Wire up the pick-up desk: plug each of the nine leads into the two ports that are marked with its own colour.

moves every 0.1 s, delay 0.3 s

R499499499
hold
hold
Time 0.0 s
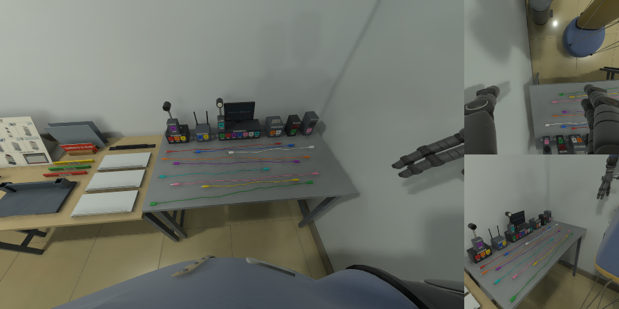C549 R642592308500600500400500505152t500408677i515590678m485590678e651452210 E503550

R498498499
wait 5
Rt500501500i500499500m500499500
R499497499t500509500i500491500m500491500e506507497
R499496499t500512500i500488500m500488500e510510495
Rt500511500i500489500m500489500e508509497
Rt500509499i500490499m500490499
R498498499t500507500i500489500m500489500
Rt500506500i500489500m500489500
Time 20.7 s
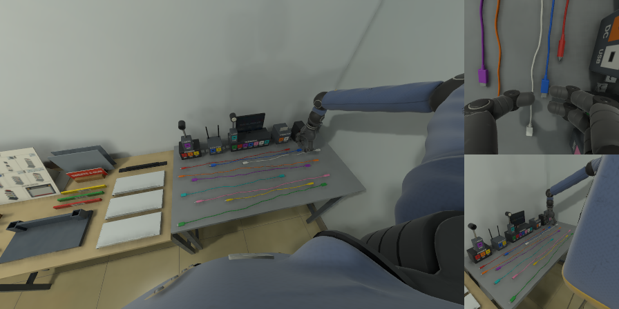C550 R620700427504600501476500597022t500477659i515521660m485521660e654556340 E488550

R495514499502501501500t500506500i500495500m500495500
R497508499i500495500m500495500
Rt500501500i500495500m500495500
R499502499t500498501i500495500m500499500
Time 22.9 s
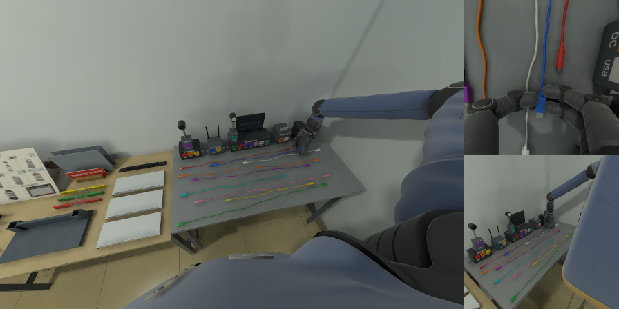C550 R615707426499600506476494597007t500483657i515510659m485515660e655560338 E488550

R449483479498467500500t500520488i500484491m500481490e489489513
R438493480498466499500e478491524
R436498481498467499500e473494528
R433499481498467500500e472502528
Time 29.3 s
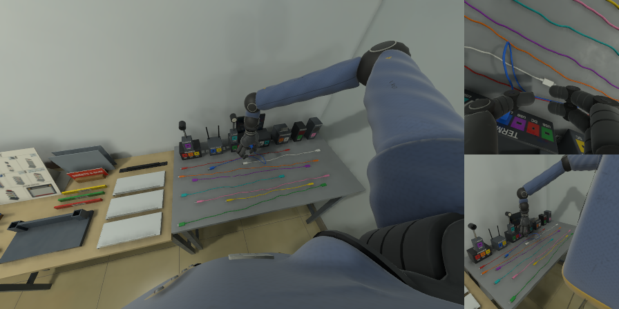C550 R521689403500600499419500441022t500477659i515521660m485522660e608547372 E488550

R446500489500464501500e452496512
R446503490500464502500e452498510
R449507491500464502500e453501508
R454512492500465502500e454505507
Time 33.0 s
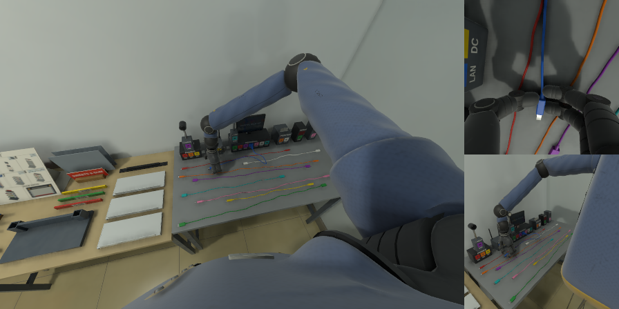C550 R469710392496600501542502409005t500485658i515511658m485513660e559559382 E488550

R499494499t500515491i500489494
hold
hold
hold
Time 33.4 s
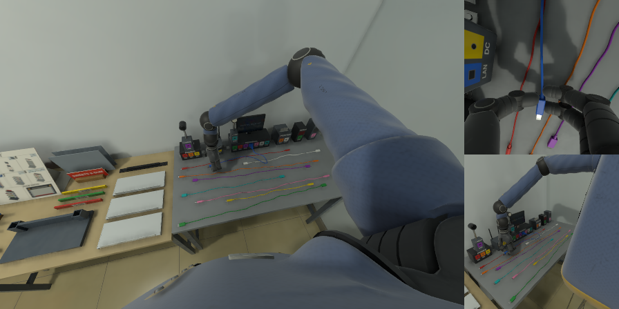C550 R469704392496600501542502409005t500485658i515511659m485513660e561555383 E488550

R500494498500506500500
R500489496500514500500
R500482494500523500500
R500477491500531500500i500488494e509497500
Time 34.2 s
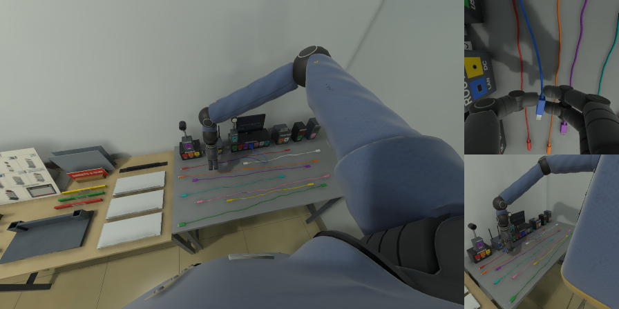C550 R469696389496600502506502400005t500485658i515511659m485513660e564554382 E488550

R493490482499537500500e498508500
R491493479500537500500e496511500
R489498476500536500500e490516500
R488500475500536500500e489517500
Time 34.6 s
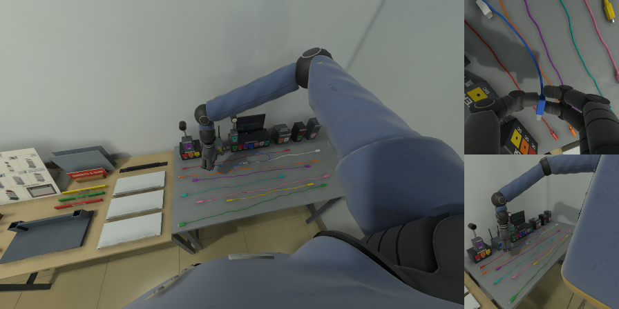C550 R468690384498600503454502411004t500485658i515510659m485513660e566555382 E488550

R487501475500537500500e487516500
R488501475500537500500e489515500
R488502476500537500500e487513500
R488503476500537500500e480502500
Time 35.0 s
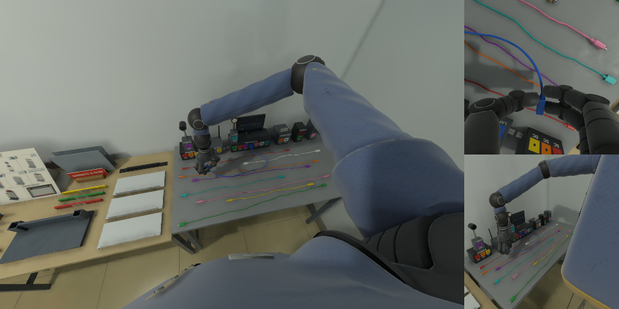C550 R464689375499600504416501446004t500485658i515510659m485513660e563560382 E488550

R490505479500537500500e481500500
R490508481500535500500e486510499
R492514483500527500500e492519499
R493517486500517501500
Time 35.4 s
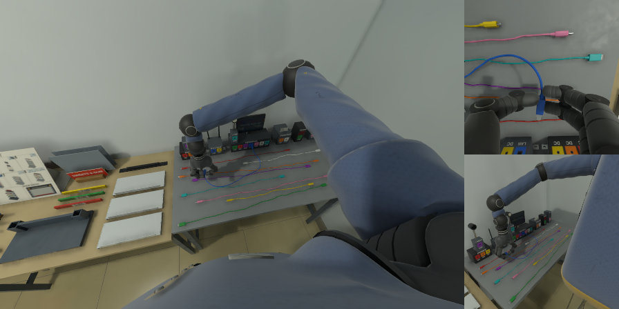C550 R459691365501600504400501497004t500485658i515510659m485513660e557565382 E488550

R495523489500508501500
R497526493t500519487i500486492
R498527496t500516490i500488494m500485492
R499525498t500515491i500489495m500486493
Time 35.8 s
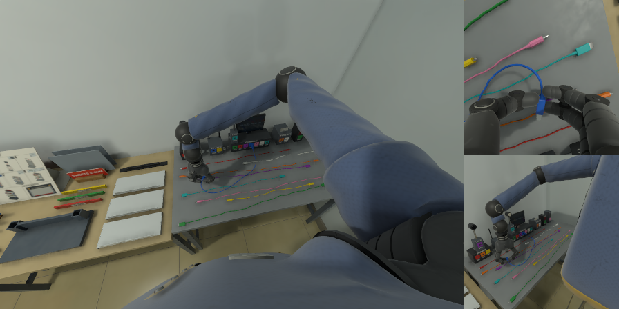C550 R456697359501600503405500530004t500485658i515510659m485513660e551569382 E488550

R500519499e497512497
R500512499i500489494
Rt500516490i500488493m500485492
Rt500515491i500489494m500486493
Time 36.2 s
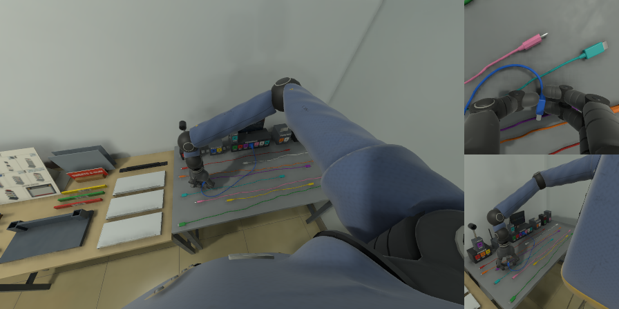C550 R456708358501600503405500531005t500485658i515510659m485513660e550578381 E488550

R499499499
hold
hold
hold
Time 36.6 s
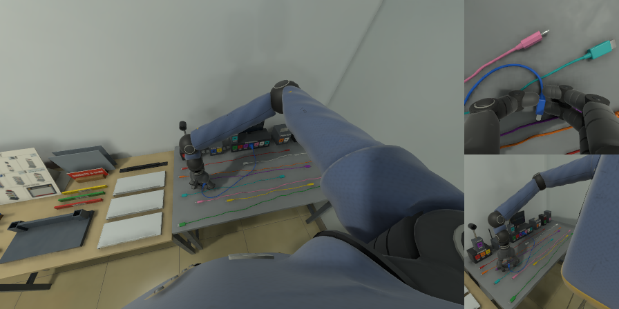C550 R456711358501600503405500531005t500485658i515510659m485513660e549580380 E488550

Rt500513492i500491495m500488494
Rt500505496i500499498m500496497
Rt500496500i500508500m500505499
Rt500492501i500510501m500508500
Rt500492501i500511501m500509500
Ri500506501
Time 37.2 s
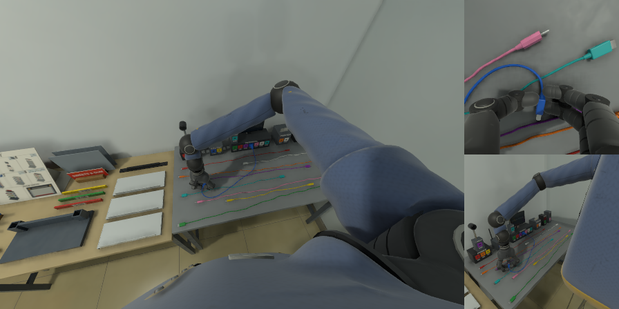C550 R456711358501600503405500531005t500485658i515511659m485513660e549580380 E488550

Rt500498500m500502500
hold
Rt500501500
hold
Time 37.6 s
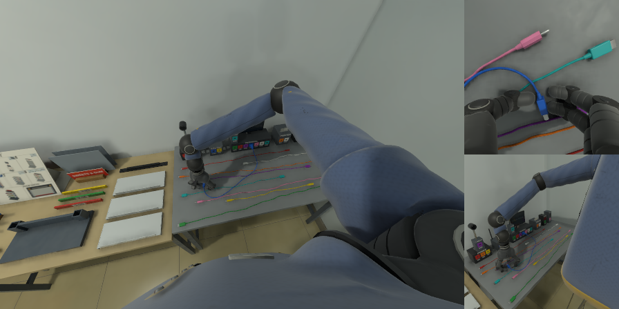C550 R456711358501600503405500531022t500477659i515522660m485522660e549580380 E488550

R500496499
R500492499
R499485499
R499478499500501499500
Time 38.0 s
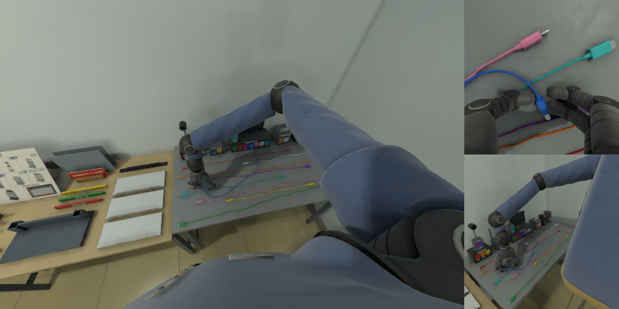C550 R456711358501600503405500531022t500477659i515522660m485522660e549580380 E488550

R499476499
R499481499
R500488499
hold
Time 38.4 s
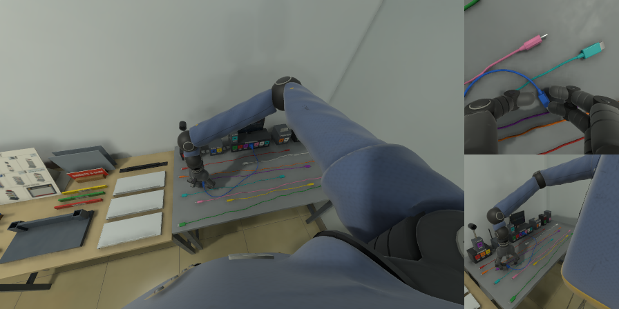C550 R456704358501600503405500532022t500477659i515522660m485522660e550577381 E488550

hold
hold
hold
hold
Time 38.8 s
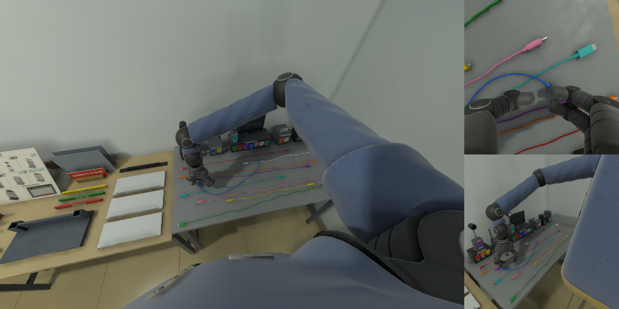C550 R456700358501600503405500532022t500477659i515522660m485522660e550573381 E488550

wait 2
R498500499500494500500
R496499499500486500500e497494501
R494499499500476500500e494491501
R492498500500468500500e492489501
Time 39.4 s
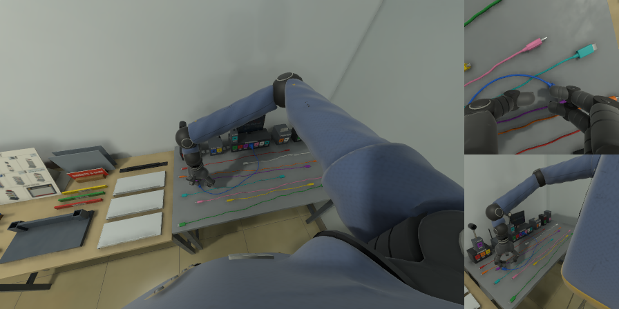C550 R456701358502600503405500532022t500477659i515522660m485522660e550574381 E488550

R491498500500464500500e493489501
R491499500500464500500e493489501
R492499500500465500500e494489501
R492499500500467500500e495490501
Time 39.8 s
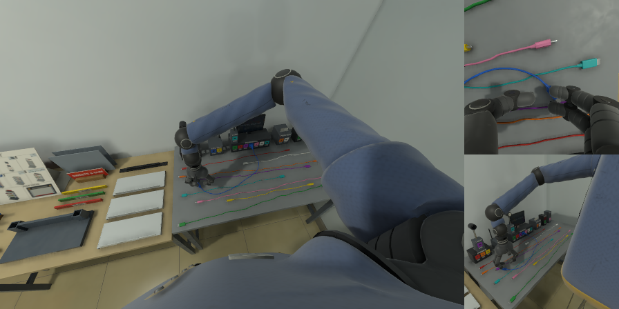C550 R454701358500600503400500501022t500477659i515522660m485522660e547570382 E488550

R494498500500474500500e494493500
R495499499500483500500e497497500
R497499499500492500500e499499500
hold
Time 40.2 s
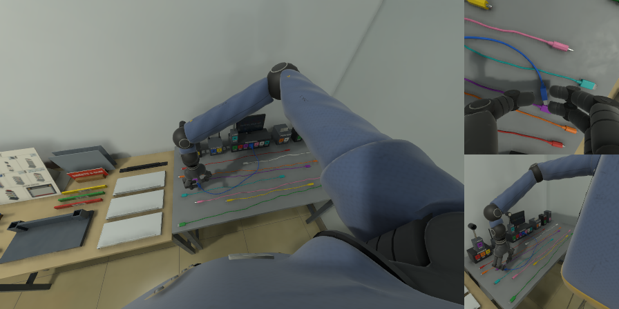C550 R451700358499600503412500453022t500477659i515522660m485522660e544565382 E488550

hold
R501503498499500500500
R502509497498499499500
R503515497
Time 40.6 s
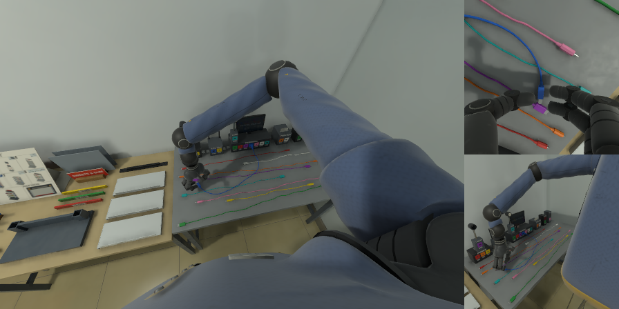C550 R450701358498600503421500439022t500477659i515522660m485522660e542564382 E488550

R502517497499499499500
R504512500499500499500
R506504504
R508499505
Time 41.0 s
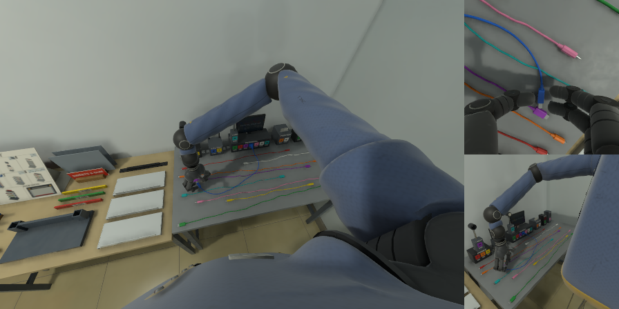C550 R450704358499600501421500438022t500477659i515522660m485522660e542567382 E488550

R508498505
R503493503
R498488500e500491501
R495488498
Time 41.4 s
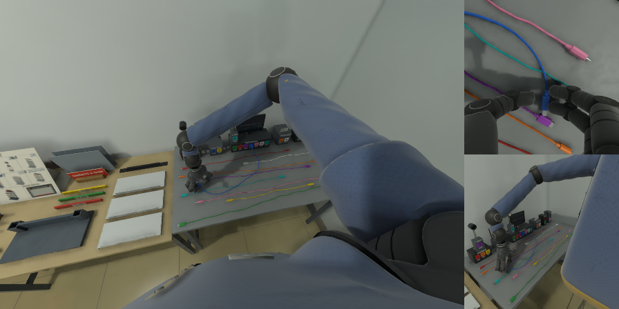C550 R453708359500600500421500438022t500477659i515522660m485522660e545569382 E488550

R495491498
hold
hold
R500499499
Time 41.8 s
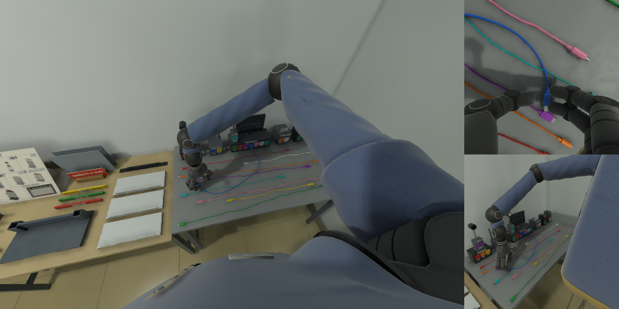C550 R453704360500600500421500438022t500477659i515522660m485522660e545566382 E488550

hold
R499500498
R497507496503500500500
R495514494505500500500
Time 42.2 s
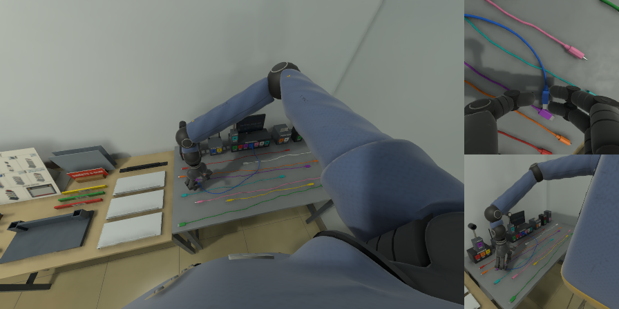C550 R453703360500600500421500438022t500477659i515522660m485522660e545565382 E488550

R494517494
R496515497t500504500i500496500m500496500
R499511499t500505500i500495500m500495500
R500507499i500495500m500495500
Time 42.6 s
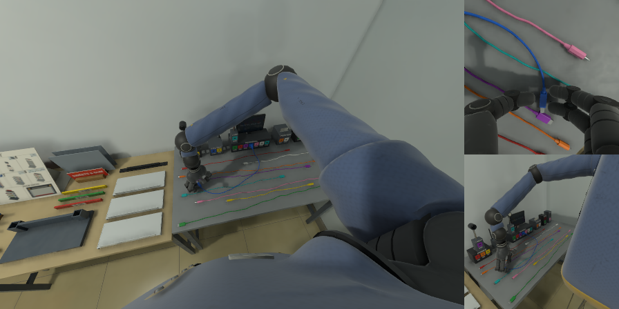C550 R452707358500600504422502438022t500477659i515522660m485522660e542567382 E488550

Rt500504500i500495500m500495500
Rm500495500
Rt500503500i500496501m500495500
Rt500498500i500496501m500501500
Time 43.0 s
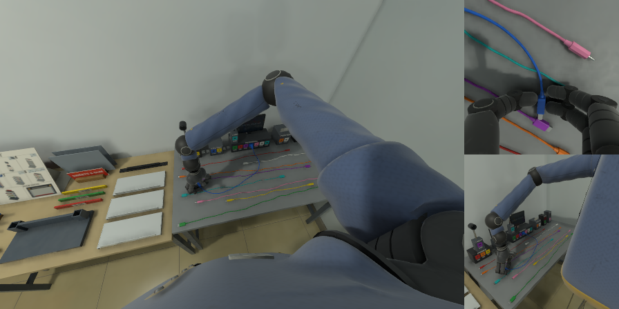C550 R451711358500600504421502438013t500482659i515518659m485517660e541571381 E488550

R500502499i500496501
Rt500503498i500498500m500497499
Rt500512494i500493497m500490496
Rt500519489i500488493m500484492
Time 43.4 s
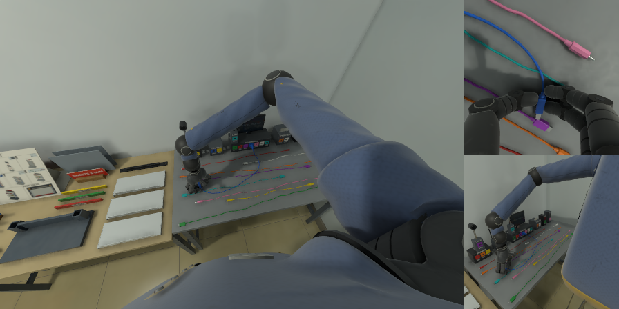C550 R451711359500600504421502438009t500483659i515513659m485515660e541571381 E488550

Rt500520488i500486492m500483491
Rm500483491
hold
Rm500482491
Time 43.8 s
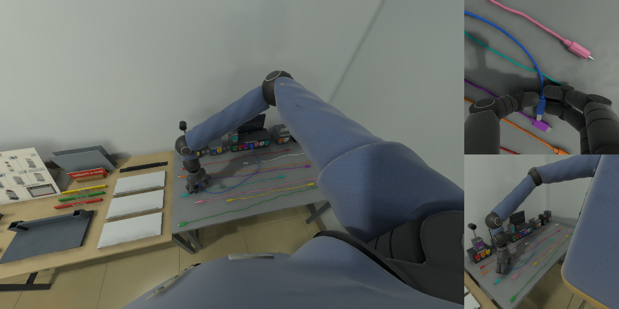C550 R451711358500600504421502438005t500485658i515512658m485514659e541572381 E488550

Ri500486493
hold
R500499499
R500496499
R500491499e499491501
R500484499t500520487i500485492m500482490e499488501
R499482499
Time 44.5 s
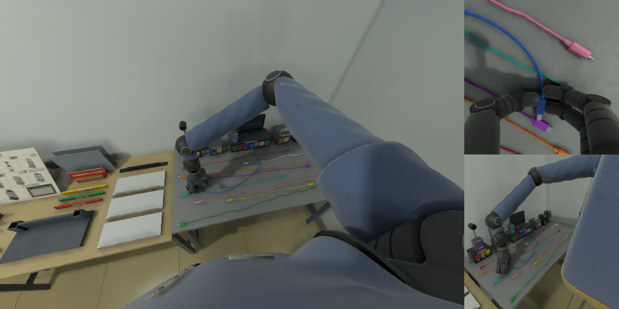C550 R451711358500600504421502438005t500485658i515511659m485514660e541572381 E488550

R500486499
R500491500
hold
R499498499
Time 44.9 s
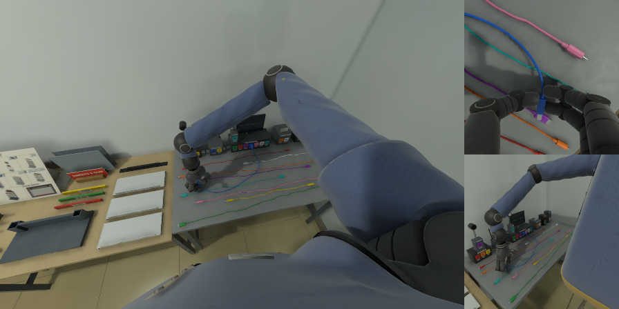C550 R451706358500600504421502438005t500485658i515511659m485514660e541567382 E488550

hold
hold
R501499499500505500500
R502499499500512500500
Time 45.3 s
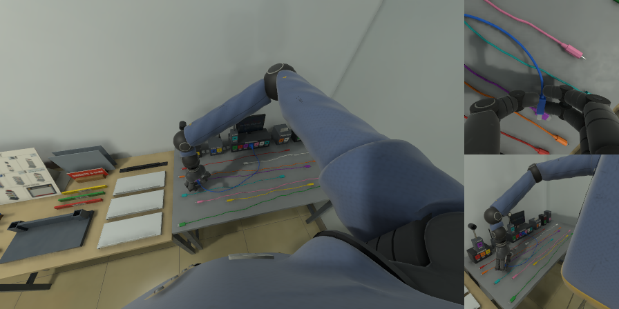C550 R451705358500600504421502438005t500485658i515511659m485514660e542566382 E488550

R504499500500521500500
R505498500500528500500e509508500
R505498501501532500500
R505499500501533500500
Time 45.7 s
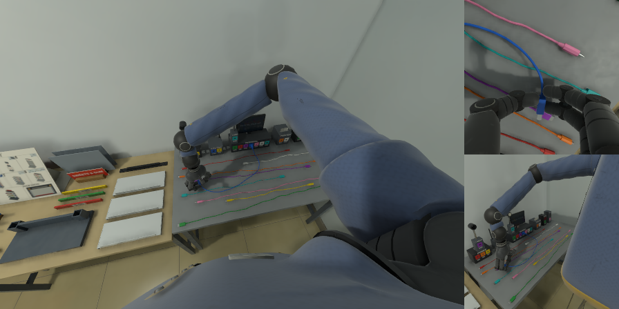C550 R452705358500600504415502448005t500485658i515511659m485514660e543567382 E488550

R505501500500533501500
R506500500500533501500e512512499
R505500500500534501500e509509499
R504500500501534500500e507513498
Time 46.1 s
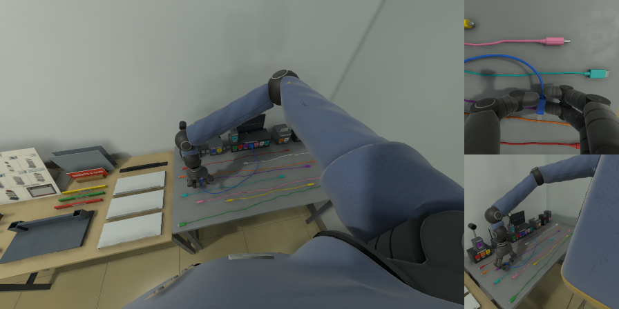C550 R455705359502600504400502491004t500485658i515511659m485514660e546571382 E488550

R504501500501534500500e509515498
R504502500501532500500e509514498
R506508500500521500500e509512498
R507512501500510500500
